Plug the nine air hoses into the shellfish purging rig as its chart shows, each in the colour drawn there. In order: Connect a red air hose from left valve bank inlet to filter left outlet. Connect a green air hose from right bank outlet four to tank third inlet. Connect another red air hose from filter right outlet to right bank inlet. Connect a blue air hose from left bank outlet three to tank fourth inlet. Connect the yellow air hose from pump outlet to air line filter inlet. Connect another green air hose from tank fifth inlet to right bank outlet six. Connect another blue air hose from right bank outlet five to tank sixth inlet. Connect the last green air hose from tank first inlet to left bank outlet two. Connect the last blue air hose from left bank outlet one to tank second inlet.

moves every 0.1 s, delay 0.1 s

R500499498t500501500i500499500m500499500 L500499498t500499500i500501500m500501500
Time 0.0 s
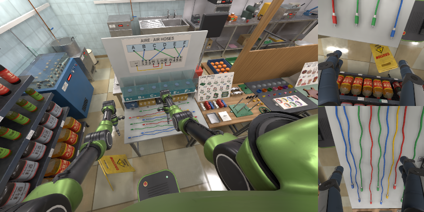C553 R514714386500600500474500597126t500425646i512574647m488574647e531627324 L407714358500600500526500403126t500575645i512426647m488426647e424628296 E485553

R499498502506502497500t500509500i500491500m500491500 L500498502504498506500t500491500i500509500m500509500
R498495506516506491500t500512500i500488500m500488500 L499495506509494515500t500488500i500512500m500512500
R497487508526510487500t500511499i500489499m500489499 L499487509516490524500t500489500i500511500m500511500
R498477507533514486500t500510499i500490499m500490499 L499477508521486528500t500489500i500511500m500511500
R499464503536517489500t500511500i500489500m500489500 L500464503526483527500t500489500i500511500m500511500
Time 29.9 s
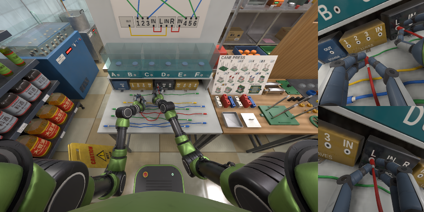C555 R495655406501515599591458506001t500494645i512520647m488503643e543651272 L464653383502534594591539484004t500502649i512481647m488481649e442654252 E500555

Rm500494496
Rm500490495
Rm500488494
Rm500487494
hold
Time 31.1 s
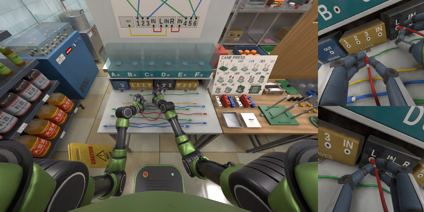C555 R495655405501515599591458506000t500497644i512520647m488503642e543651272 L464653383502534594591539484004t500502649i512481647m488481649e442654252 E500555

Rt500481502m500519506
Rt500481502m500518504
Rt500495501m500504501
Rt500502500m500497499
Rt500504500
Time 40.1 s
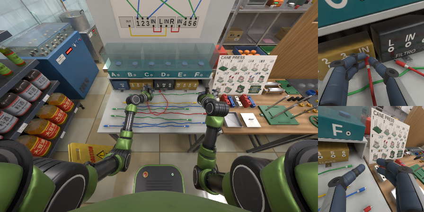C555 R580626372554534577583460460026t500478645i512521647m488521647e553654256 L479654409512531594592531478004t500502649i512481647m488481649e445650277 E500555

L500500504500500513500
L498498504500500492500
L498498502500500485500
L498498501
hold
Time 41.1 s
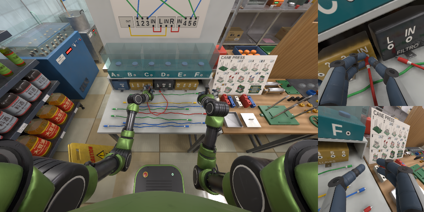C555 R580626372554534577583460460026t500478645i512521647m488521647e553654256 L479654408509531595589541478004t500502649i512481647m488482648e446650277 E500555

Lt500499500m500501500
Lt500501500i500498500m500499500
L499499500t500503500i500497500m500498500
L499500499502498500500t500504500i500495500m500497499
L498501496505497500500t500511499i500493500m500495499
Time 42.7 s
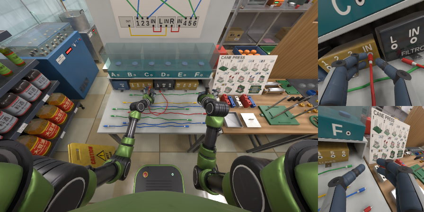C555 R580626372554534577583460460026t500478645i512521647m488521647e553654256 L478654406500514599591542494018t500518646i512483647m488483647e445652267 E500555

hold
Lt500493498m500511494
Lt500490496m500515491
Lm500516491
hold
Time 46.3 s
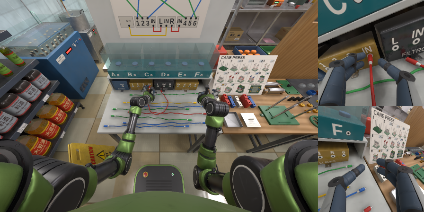C555 R580626372554534577583460460026t500478645i512521647m488521647e553654256 L478653408498526596591541491028t500523645i512479647m488478647e447651273 E500555

L500488483
L503483476
L508480475500499499500
L521478480499494498500
L535479491498488495500
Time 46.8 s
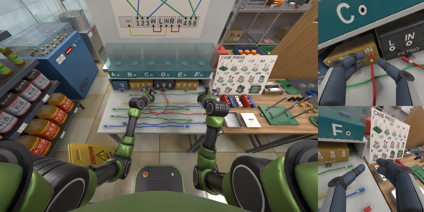C555 R580626372554534577583460460026t500478645i512521647m488521647e553654256 L479648401498526596591541491027t500522645i512479647m488478647e446652268 E500555

L546487509497485493500
L550498523497484492500
L545513530497485493500
L537523528498486494500
L525526519498489495500
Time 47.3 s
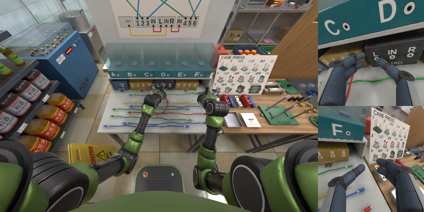C555 R580626372554534577583460460026t500478645i512521647m488521647e553654256 L495645405481531593594533508027t500522645i512479647m488478647e455649277 E500555

L515522510499492496500
L507514503
L502507500
hold
hold
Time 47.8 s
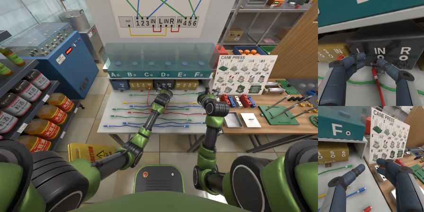C555 R580626372554534577583460460026t500478645i512521647m488521647e553654256 L503654410472534590594529518027t500522645i512479647m488478647e460646282 E500555

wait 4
L499499499
hold
hold
L499505498500502500500t500496500i500504500m500505500
L499511497500504500500
L499517497500506500500t500498499i500503499m500503499
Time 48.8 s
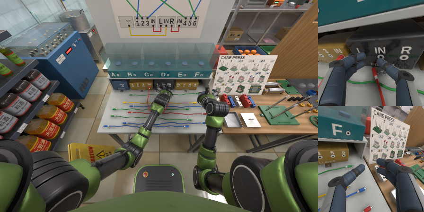C555 R580626372554534577583460460026t500478645i512521647m488521647e553654256 L502654410473534590594529517025t500521645i512480647m488479647e460646282 E500555

L500518497500506500500t500489496i500509497m500510497
L500516497t500496499i500503499m500504499
L500514498500503500500t500490496i500508497m500509497
L500512498t500505503i500497502m500496502
L500510499i500496502m500495502
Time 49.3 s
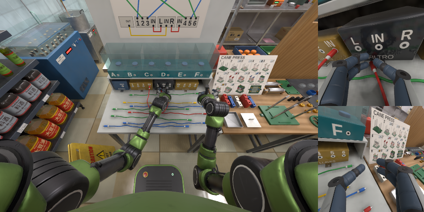C555 R580626372554534577583460460026t500478645i512521647m488521647e553654256 L503661409479534592595529511007t500512643i512487645m488488645e458647279 E500555

L499507499m500494502
Lt500505502
Lt500506502
Lt500507502
Lt500508502
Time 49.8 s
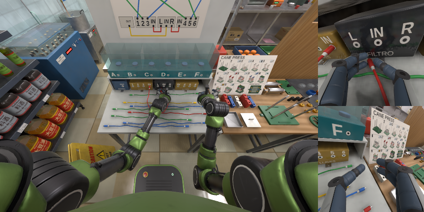C555 R580626372554534577583460460026t500478645i512521647m488521647e553654256 L503663409480533592595528510013t500514644i512484647m488484647e458647280 E500555

Li500497500m500508500
Lm500517493
Li500497500
Lm500516492
Lm500518490
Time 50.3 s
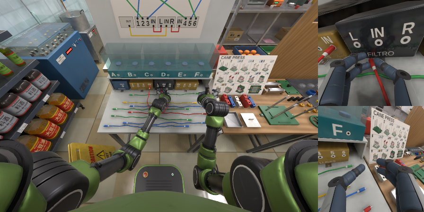C555 R580626372554534577583460460026t500478645i512521647m488521647e553654256 L503663409480533592595528510011t500515644i512481647m488493644e458648280 E500555

Lm500518490
Lm500518489
hold
Lt500505502
hold
Lm500517489
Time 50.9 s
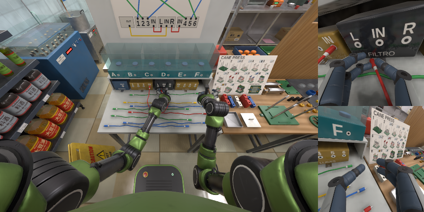C555 R580626373554534577583460460026t500478645i512521647m488521647e554654257 L502663409480533592595528510012t500517645i512480647m488496642e458648280 E500555

hold
hold
Lt500483497
Lt500482496
hold
Lm500518490
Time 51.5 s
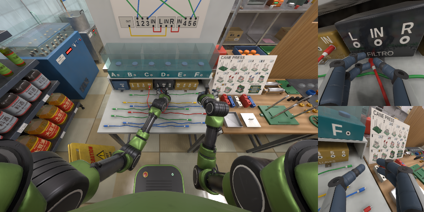C555 R580626373554534577583460460026t500478645i512521647m488521647e553654256 L503663409480533592595529510009t500512646i512480647m488493643e458647280 E500555

Lt500486495m500518490
hold
Lt500485496
hold
hold
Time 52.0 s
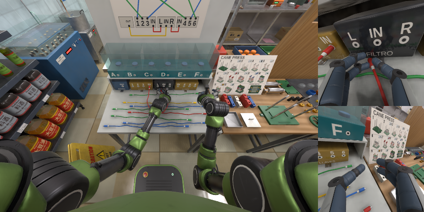C555 R580626372554534577583460460026t500478645i512521647m488521647e553654256 L503663409480533592595529510008t500510646i512480647m488491643e458647279 E500555

hold
hold
L499497498
L500492496
L502487492
L505484488
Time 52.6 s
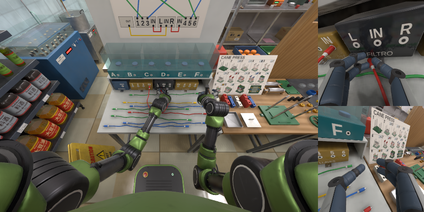C555 R580626372554535577583460460026t500478645i512521647m488521647e553654256 L503662408480534592595529510007t500510647i512480647m488491644e458647279 E500555

L507487483
L509493479
L510498477
L510500476
L510500476
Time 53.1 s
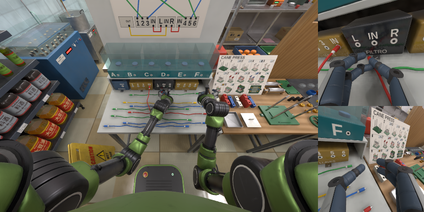C555 R580626372554534577583460460026t500478645i512521647m488521647e553654256 L506659401480534592595529510000t500503645i512480647m488499640e457649275 E500555

L509502477
L508505481
L505508486
L504511491
L502511494
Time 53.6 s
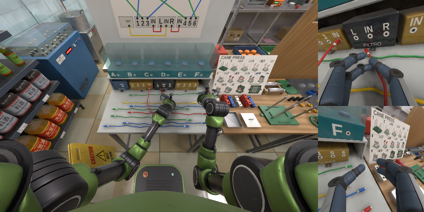C555 R580626372554534577583460460026t500478645i512521647m488521647e553654256 L510661393480534592595529510000t500503645i512480647m488499640e456650270 E500555

L501508496
hold
hold
hold
hold
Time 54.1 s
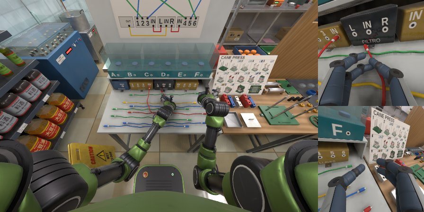C555 R580626372554534577583460460026t500478645i512521647m488521647e553654256 L511663392480534592595529510000t500503645i512480647m488499640e456651268 E500555

L497492502t500519501i500501500m500482507
L494483506t500525500i500499500m500480507
L489470518t500526499
L485464529500501500500t500509500
L481467540t500498501i500499500
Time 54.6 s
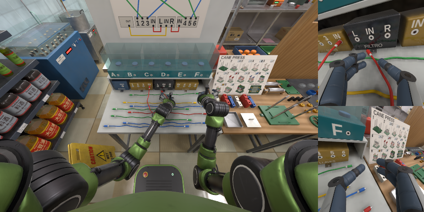C555 R580626372554534577583460460026t500478645i512521647m488521647e553654256 L508657395480534592595529510030t500528645i512480647m488481646e456650270 E500555

L480478543500502500500t500494501
L483495534
L488507521
L494510508
hold
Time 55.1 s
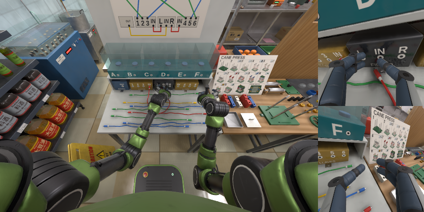C555 R580626372554534577583460460026t500478645i512521647m488521647e553654256 L502652409482534592595529508026t500522646i512479647m488479647e458647280 E500555

hold
hold
L499500499
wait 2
L502503498500497500500t500499500i500501500m500501500
L504508497500494500500t500492497i500506498m500506498
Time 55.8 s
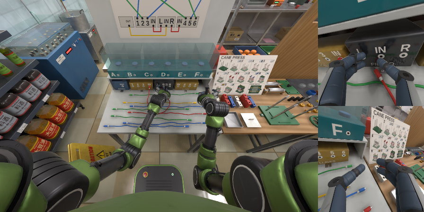C555 R580626372554534577583460460026t500478645i512521647m488521647e553654256 L502653410482534592595529508026t500522646i512479647m488479647e458647281 E500555

L507514496500491499500t500497500i500504500m500503500
L508516495500489499500t500494498i500505499m500505499
L507517496500490499500t500485494i500512496m500512496
L505516497t500498500i500502500m500502500
L502515498500497500500t500492498i500507498m500507498
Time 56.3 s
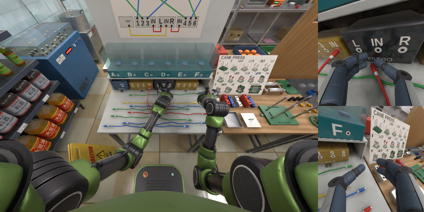C555 R580626372554534577583460460026t500478645i512521647m488521647e553654256 L504659408471534589594528520009t500513643i512487645m488487645e461646281 E500555

L500513498t500508504i500494503m500494503
L499509498t500508503m500494502
Lt500510504i500494502m500494502
L499503500500500500500t500509503
Lt500510503m500499500
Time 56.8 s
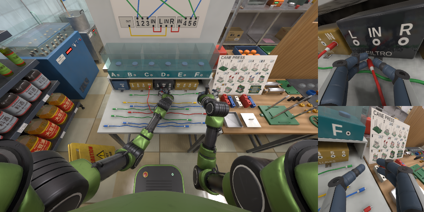C555 R580626372554534577583460460026t500478645i512521647m488521647e553654256 L505663408469534589593528522011t500512644i512485647m488484647e461646281 E500555

Lt500510503m500501500
Lt500511504
Lt500512504i500497500m500509500
Lm500518494
Lt500512503m500516493
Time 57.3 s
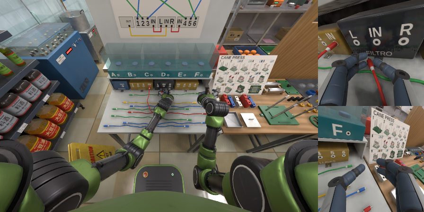C555 R580626372554534577583460460026t500478645i512521647m488521647e553654256 L505663408469534589593528522012t500513644i512483647m488485647e461646281 E500555

Lm500519491
Lm500518491
Lt500510503m500518491
hold
Lm500517491
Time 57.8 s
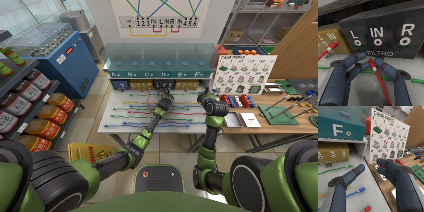C555 R580626373554534577583460460026t500478645i512521647m488521647e554654257 L504663408468533589593528523012t500515645i512481647m488492645e461646281 E500555

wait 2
Lt500483496m500518490
Lt500482495
Lt500484495m500519490
Lt500490497m500523489
Lm500524488
